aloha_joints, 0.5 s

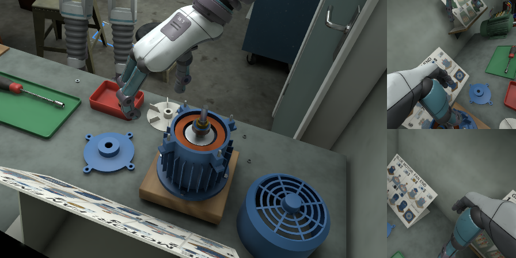R joints 84 37 -61 116 47 -97 64, 682 -70 364, 0 0 -100, 100 0 0, 119, tips 21 -14 152, 30 130 154, 6 130 155. L joints 112 65 -113 103 105 -40 -19, 668 295 230, -5 -3 -100, -66 76 1, 84, tips 21 -8 154, 33 -112 155, 9 -112 155. Torso joints 538. Base. Camera 1102 328 621, -68 6 -73, -4 99 12
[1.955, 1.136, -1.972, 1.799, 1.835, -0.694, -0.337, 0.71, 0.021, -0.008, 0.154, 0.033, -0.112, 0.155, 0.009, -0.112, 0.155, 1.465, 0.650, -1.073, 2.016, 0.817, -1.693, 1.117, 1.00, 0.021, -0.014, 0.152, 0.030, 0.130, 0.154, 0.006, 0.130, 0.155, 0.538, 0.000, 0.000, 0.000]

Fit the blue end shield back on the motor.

[1.858, 1.031, -2.040, 1.945, 1.132, -0.561, 0.496, 0.52, 0.021, -0.018, 0.154, 0.033, -0.098, 0.155, 0.009, -0.098, 0.155, 1.467, 0.649, -1.072, 2.017, 0.818, -1.695, 1.117, 1.00, 0.021, -0.014, 0.152, 0.030, 0.130, 0.154, 0.006, 0.130, 0.155, 0.538, 0.000, 0.000, 0.000]
